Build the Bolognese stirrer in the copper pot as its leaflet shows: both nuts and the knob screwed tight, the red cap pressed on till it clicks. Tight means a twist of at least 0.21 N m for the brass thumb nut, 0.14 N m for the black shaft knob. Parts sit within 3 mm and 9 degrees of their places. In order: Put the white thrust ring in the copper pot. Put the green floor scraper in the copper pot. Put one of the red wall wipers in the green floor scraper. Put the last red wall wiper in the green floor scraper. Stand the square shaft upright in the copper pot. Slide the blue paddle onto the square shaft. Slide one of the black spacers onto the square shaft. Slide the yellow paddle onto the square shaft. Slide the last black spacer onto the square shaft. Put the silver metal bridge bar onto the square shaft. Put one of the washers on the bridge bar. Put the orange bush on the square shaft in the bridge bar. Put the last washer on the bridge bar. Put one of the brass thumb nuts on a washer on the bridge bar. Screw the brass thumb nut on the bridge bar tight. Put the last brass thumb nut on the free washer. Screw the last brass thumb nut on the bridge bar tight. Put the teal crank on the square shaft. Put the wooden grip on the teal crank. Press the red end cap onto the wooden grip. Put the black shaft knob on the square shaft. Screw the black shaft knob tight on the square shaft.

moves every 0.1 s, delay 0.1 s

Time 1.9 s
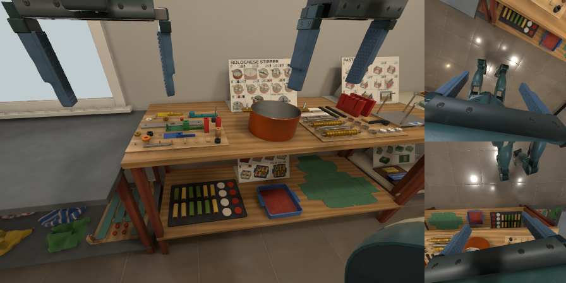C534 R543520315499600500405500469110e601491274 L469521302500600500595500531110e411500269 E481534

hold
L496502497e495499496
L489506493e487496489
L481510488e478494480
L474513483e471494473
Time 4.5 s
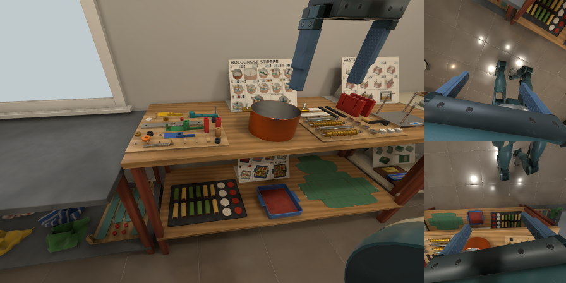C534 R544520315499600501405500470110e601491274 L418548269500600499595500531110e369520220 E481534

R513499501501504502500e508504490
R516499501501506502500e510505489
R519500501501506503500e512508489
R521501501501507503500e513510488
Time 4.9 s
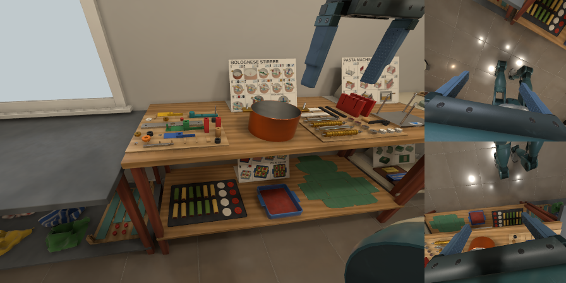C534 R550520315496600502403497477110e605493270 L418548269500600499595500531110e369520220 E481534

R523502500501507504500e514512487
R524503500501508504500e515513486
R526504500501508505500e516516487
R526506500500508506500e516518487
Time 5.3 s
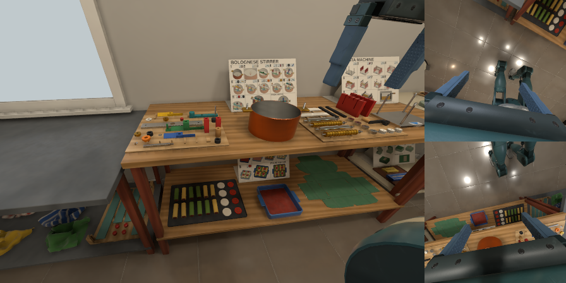C534 R559521316491599505401491487110e611498265 L418548269500600499595500531110e369520221 E481534

R526509499500507506500e516521488
R525511499499507506500e516523489
R524513499499506507500e515525491
R521515500499505508500e515527493
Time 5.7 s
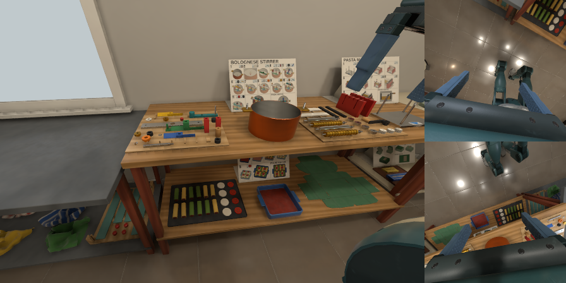C534 R570525315481598505402481498110e618507260 L418548269500600499595500531110e369520220 E481534

R518518501498504507500e513528496
R514520502497503507500e512529498
R510521502497502507500e510530502
R506521503497500507500e508529506
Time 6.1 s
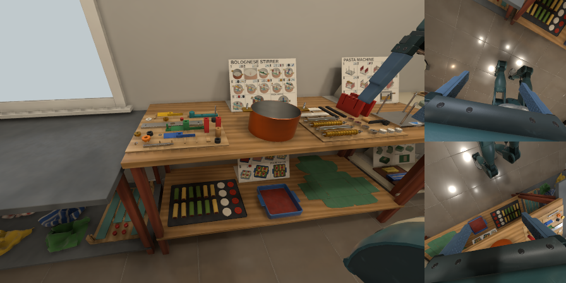C534 R577532316470595504405470504110e624519258 L418548269500600499595500531110e369521220 E481534

R502522505497499506500e506528509
R498521506497498505500e504528513
R493520507498496505500e502526516
R489518507498495504500e500524519
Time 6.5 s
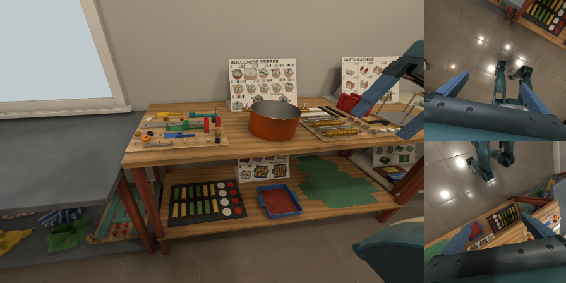C534 R578541318462592500408462503110e626531261 L418548269500600499595500531110e369520220 E481534

R486516508498494502500e498520522
R484514508498493500500e496515524
R482511508499493499500e495511524
R481509507500493499500e494507524
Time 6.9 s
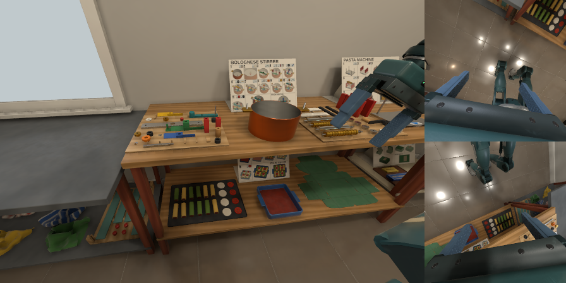C534 R571548321459591494409459496110e626540270 L418548269500600499595500531110e369520220 E481534

R481506507500492497500e492505525
R481504507501492496500e490501524
R481502507502493495500e491496521 Le500498499
R483501505502493494500e491492518 Le501499499
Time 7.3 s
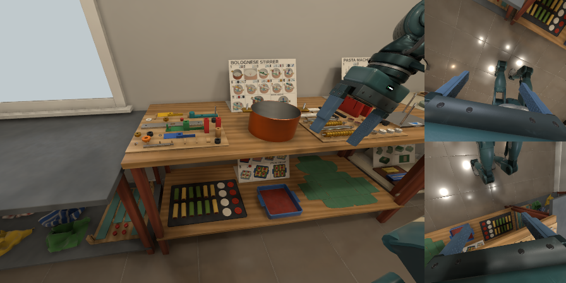C534 R563551324464593490408463485110e622543280 L418549269500600499595500531110e369521220 E481534

R484499505503494493500e489489518
R485498504503494492500e490487516
R488497503503495492500e491486513
R491497503503496492500e492485510
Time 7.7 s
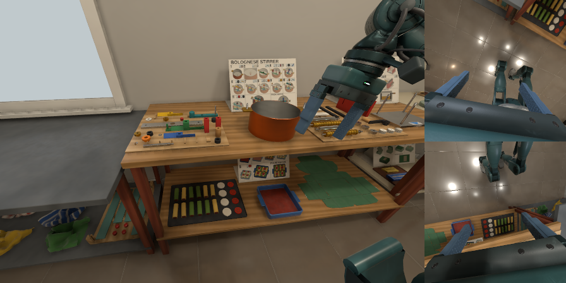C534 R557550326475596491407474476110e618538288 L418548269500600499595500531110e369520220 E481534

R492496503503497492500e492485509
R493495503504498492500e492485508
R495495502504498493500e493486506
R497496502503498494500e494487504
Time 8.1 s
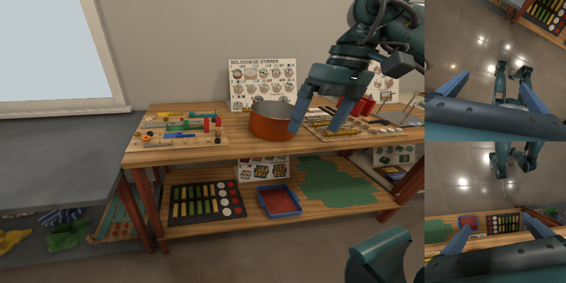C534 R554548327487599495405486471110e615532292 L418548269500600499595500531110e369520220 E481534

R498496502503499494500e495487502
R498496502503500494500e495488502
R499496501502500495500e496490501
R500497501501500497500e497493501
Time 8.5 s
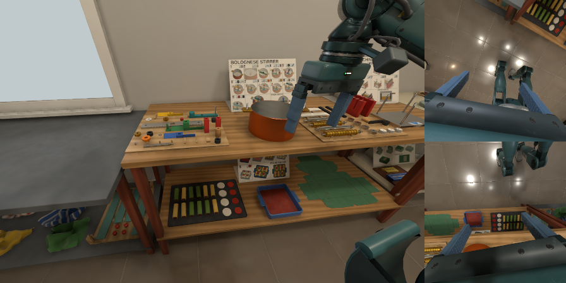C534 R553546328496600499405496469110e612526293 L418548269500600499595500531110e369520220 E481534

R500498500501500498500e499496500
R500499500501500498500e499496500
hold
hold
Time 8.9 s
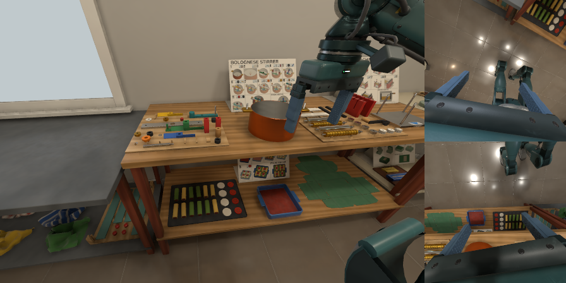C534 R553546328499600500405500469110e611524293 L418548269500600499595500531110e369520220 E481534

hold
R500498500 L500498500
R500492500e500492500 L500492500e500493501
R500484500e500483499 L500483500e500484501
R500479500e500478500 L500479500e500479500
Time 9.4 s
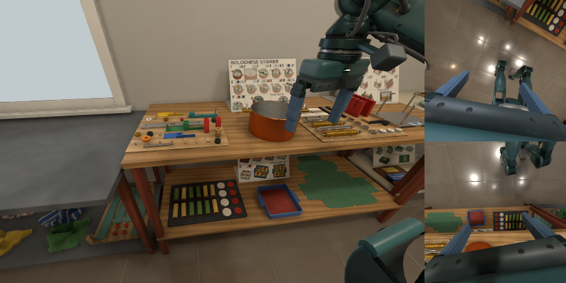C534 R553545328499600500405499469110e611524293 L418548269500600499595500531110e369520220 E481534

R500480500e500479500 L500480500e500479500
R500485500e501484500 L500485500e500485500
hold
hold
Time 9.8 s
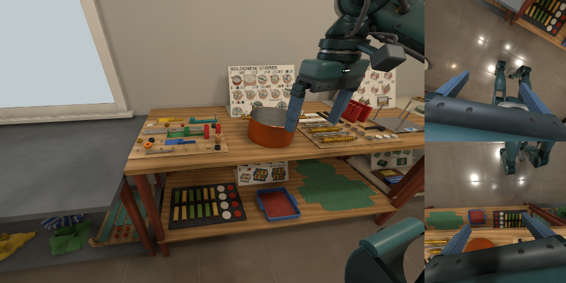C534 R553546328499600500405500469110e611523293 L418548269500600499595500531110e369520220 E481534

hold
R500499500
hold
B501500501
